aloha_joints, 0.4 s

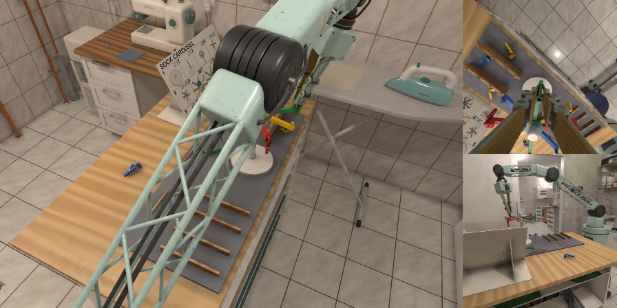R joints 20 53 41 9 97 46, 949 -276 1135, -11 20 -97, -91 -41 1, 14. Torso joints 60. Base. Camera 70 -247 1726, 68 15 -72, 24 -97 3
[0.346, 0.918, 0.712, 0.157, 1.684, 0.805, 0.08, 0.060, 0.000, 0.000, 0.000]

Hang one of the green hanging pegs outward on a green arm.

[0.325, 0.896, 0.758, 0.103, 1.633, 0.797, 0.00, 0.060, 0.000, 0.000, 0.000]
